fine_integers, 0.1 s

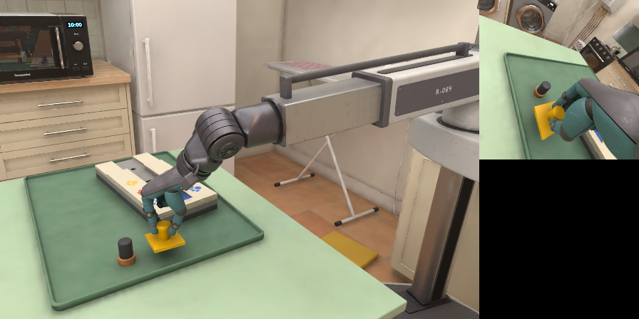R 811 13 66, 0 0 -100, 77 -64 0, 15, tips 15 31 121, 24 62 123, 6 60 122, -8 28 68, -17 31 58. Camera 886 648 470, -31 -87 -38, -94 33 2
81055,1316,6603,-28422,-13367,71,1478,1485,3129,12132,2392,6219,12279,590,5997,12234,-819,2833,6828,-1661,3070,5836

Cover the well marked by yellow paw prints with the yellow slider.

81466,-2505,9906,-28253,-13742,71,21,1796,5245,11311,2192,5070,11986,564,5181,11900,-822,2763,6541,-1636,3094,5795
